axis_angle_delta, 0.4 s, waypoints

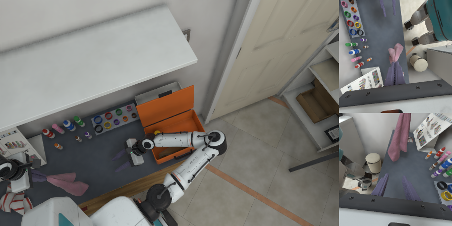R 336 -173 127, 24 73 -64, 95 -31 0, 49. L 419 74 352, 0 0 -100, -95 32 0, 2. Base. Camera -14 -242 1281, 31 -26 -91, -65 -76 -1

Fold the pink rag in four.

right position: 0.0 0.0 0.0
left position: 0.0 0.0 0.0; gripper: 0.3
base: 0.0 0.0 0.0
